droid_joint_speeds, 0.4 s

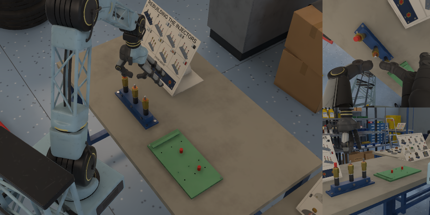R joints -24 19 -8 116 4 46 78, 590 162 197, -2 -1 -100, 43 -90 0, 15, tips 0 -20 158, 30 118 163, 0 18 161, -30 118 163. Torso joints 523. Camera -392 -682 1434, 54 39 -74, 58 -81 0

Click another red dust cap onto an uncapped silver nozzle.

[0.34, -0.13, -0.11, 0.36, 0.01, -0.25, -0.47, 0.90, 0.000, 0.000, 0.000, 0.000, 0.006, -0.004, 0.000, 0.000, 0.000, 0.000, 0.012, -0.009, 0.000]
